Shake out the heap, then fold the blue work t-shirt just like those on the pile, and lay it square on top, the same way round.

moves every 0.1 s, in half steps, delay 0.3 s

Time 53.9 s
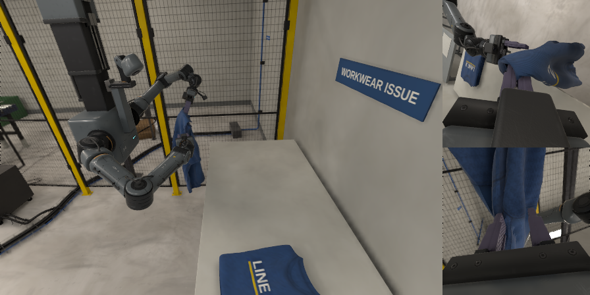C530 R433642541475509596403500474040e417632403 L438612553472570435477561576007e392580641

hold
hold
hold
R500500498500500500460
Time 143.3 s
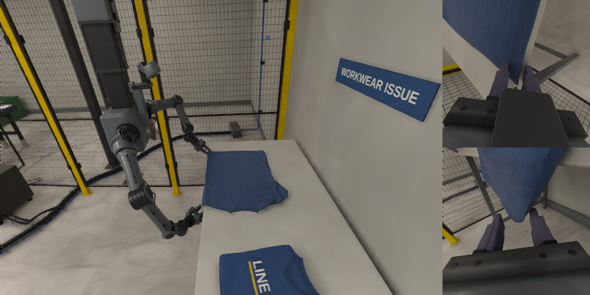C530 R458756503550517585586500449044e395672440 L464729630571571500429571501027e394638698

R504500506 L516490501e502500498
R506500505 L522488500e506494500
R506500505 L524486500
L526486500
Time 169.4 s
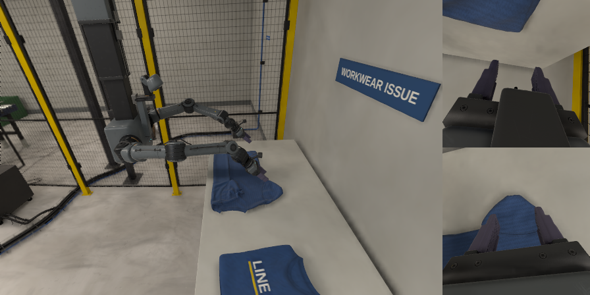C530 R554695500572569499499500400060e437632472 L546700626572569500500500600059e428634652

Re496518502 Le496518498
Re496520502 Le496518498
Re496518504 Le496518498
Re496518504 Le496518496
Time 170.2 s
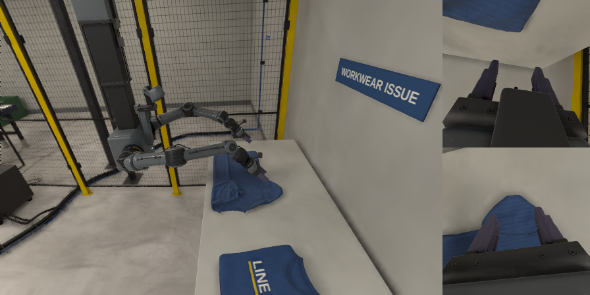C530 R554695500572569499499500400060e435640473 L546700626572569500500500600059e426642652

Re496520506 Le496520494
Re496516506 Le498516494
Re498512504 Le498512496
Re498508502 L500502498e500508496
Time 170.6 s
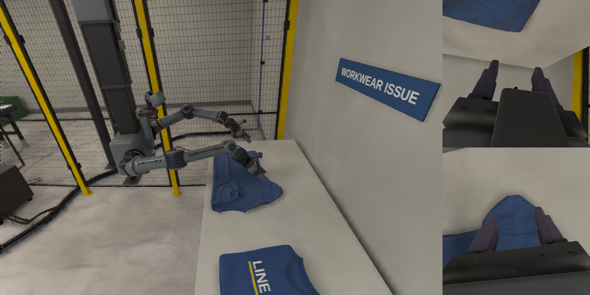C530 R554695500572569499499500400060e434645475 L546701626572569500500500600059e426646651

Le500506498
L500502500
hold
hold
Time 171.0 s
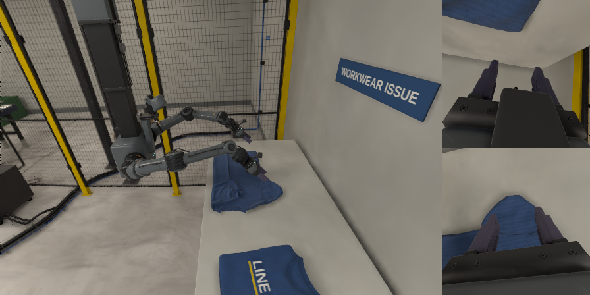C530 R554695500572569499499500400060e434647476 L546701626572569500500500600059e425648650

hold
R497502492 L503502492500502500500 B500500502
R492502479500502500500 L506502479500504500500 B500500506
R489500467500506500500 L509500467500504500500 B500500511
R486500457500506500500 L511500457500506500500 B500500515
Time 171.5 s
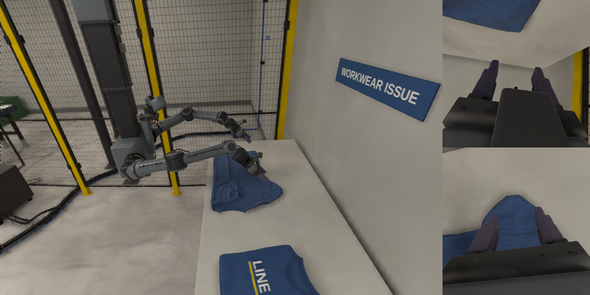C530 R554695500572570499499500400060e434647475 L546701626572569500501500600059e425648650

R484500449500506500500 L514500451500508500500 B500500517
R481500443500508500500 L516502447500508500500 B500500518
R482500445500508500500 L514500447500506500500 B500500519
R482502449500508500500 L512500451500506500500 B500500517
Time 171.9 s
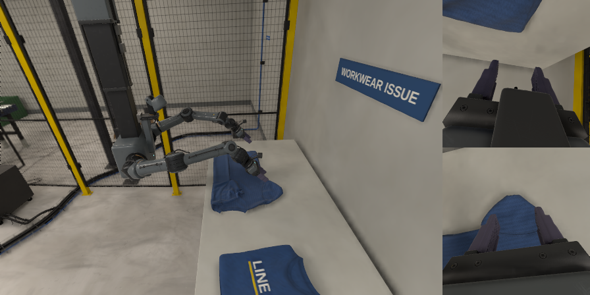C530 R554695499572570499499500400060e435647473 L546701626572570499501500600059e424650646

R485502459500506500500 L511500461500506500500 B500500514
R490500471 L508502471500504500500 B500500511
R497498484500502500500 L505500484 B500500506
R500500496
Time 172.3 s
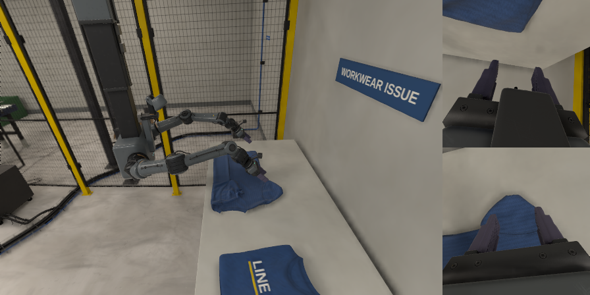C530 R554695499572569499499500400060e436647470 L546701626572570499501500600059e423652641

hold
hold
hold
hold
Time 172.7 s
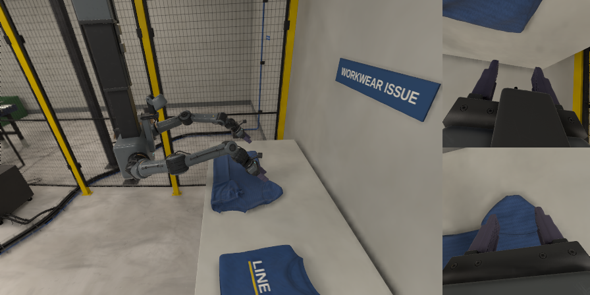C530 R554695499572569499499500400060e437647469 L546701626572570500501500600059e422653640

R530528500500500498496 L512520499500500498497
R558556499500500494493 L524542496500500494500
R568566498500500494500 L528550494500500494500
R568564498500500494500 L528546496500500494500
R568566500499500492497 L528548496501500492500
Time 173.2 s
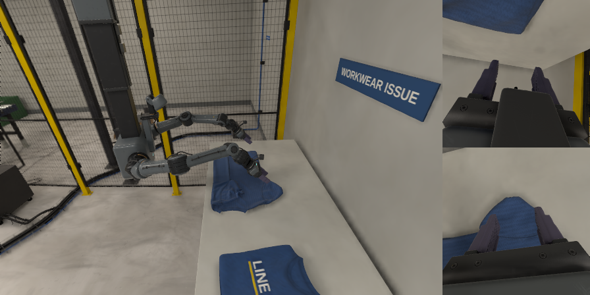C530 R561702499573568499499500400060e440651473 L549706625573568500500500600059e424657639

R564564501501498492500 L526548496501500492494
R542554499 L518544499500500496500
R518542499500500498500 L510538499
R510534499 L504536498
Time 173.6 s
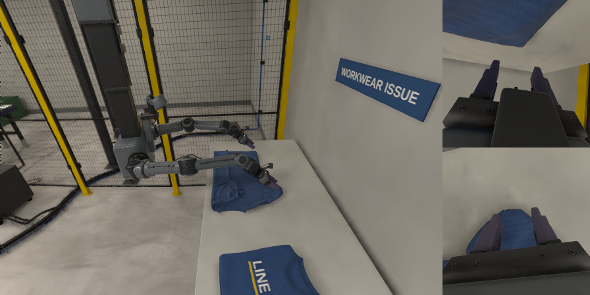C530 R575716499576565500500500400050e448664488 L555716625576565500501500600050e426668632

R508534499 L504532498
R504520502 L502520502
R502506502
hold
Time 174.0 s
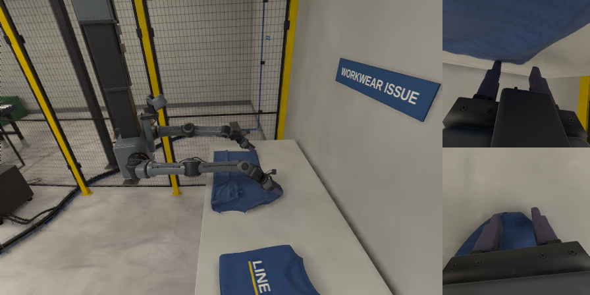C530 R578724499576564500500500400050e450672494 L556724624577564500501500600050e427676626

hold
R498508496500500500503 L500506500
R498514494500500500503 L500514500
R498510494500500500503
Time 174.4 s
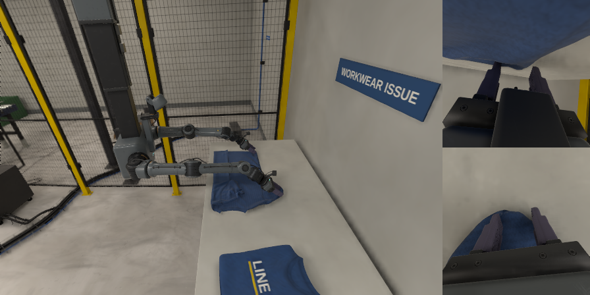C530 R579725500577564500500500400050e450673495 L556725624577564500501500600050e427676626

hold
hold
hold
R498506500498500502497
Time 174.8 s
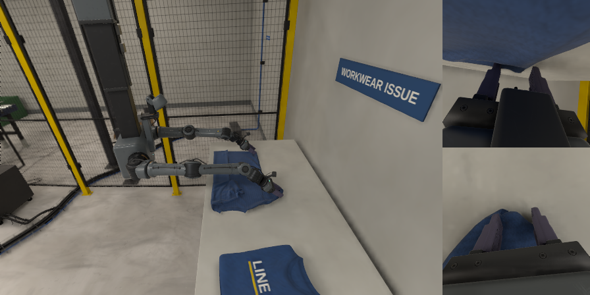C530 R579726499577564500500501400053e450673493 L557726624577564500501500600050e427677626

hold
hold
R496506500500500500500
hold
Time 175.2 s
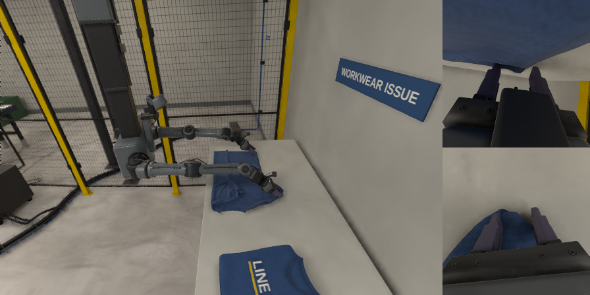C530 R579726499577564500500500400050e450673494 L557726624577564500501500600050e427677626

hold
R498506500498500502490 L498504500500500500488
R498506500498500502490
R496506500498500500490
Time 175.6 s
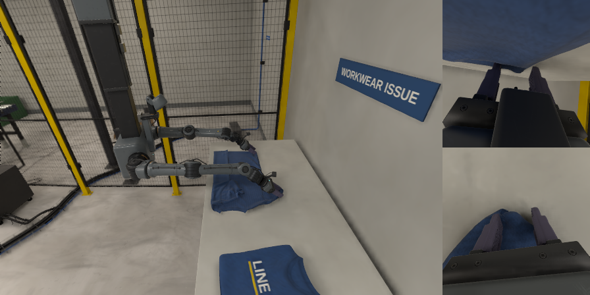C530 R579726499577564500500501400050e450673493 L557726624577564500501500600050e427678626

hold
R498506496500500502497
R498506498
hold
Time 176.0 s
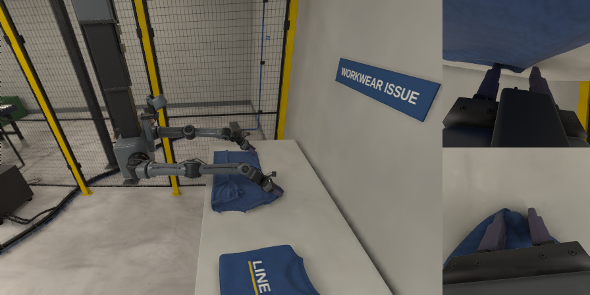C530 R579726499577564500500500400041e450673493 L557726624577564499501500600050e427678626

hold
hold
L496504502
hold
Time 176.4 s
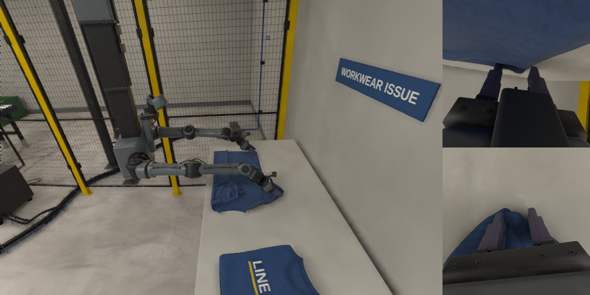C530 R579726499577564500500501400041e450673494 L557726624577564499501500600038e427678626

hold
hold
hold
R496506500498500500490 L496504500500500502490
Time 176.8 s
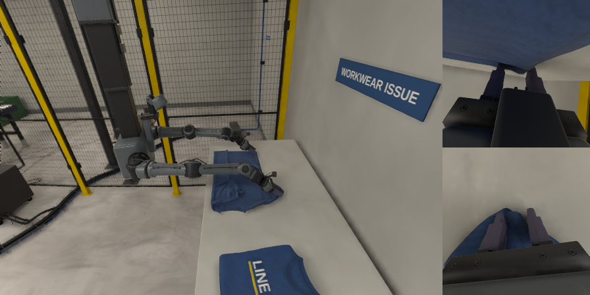C530 R579726499577564500500501400038e450673494 L557726624577564499501500600038e427677626

L496504500500500502490
R498506498500500502497 L496504500502500502490
hold
R496506498 L498504502500500500497
R496506498498500500500
